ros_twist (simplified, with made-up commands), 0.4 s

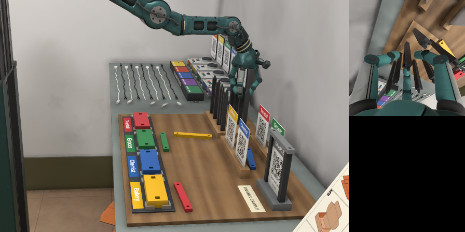R 699 86 156, 0 0 -100, -100 -2 0, 38, tips 0 -27 152, 24 14 152, -23 13 152. Base. Camera 202 -1348 633, 16 92 -36, 99 -16 5

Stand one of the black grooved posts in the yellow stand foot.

twist: {linear: {x: 0.000, y: 0.000, z: -0.096}, angular: {x: 0.00, y: 0.00, z: 0.00}}
gripper: {position: 0.038}
thumb: {thumb_x: 0.000, thumb_y: 0.000, thumb_z: 0.000}
index: {index_x: 0.000, index_y: 0.000, index_z: 0.000}
middle: {middle_x: 0.000, middle_y: 0.000, middle_z: 0.000}
cmd_vel: {linear: {x: 0.000, y: 0.000}, angular: {z: 0.000}}
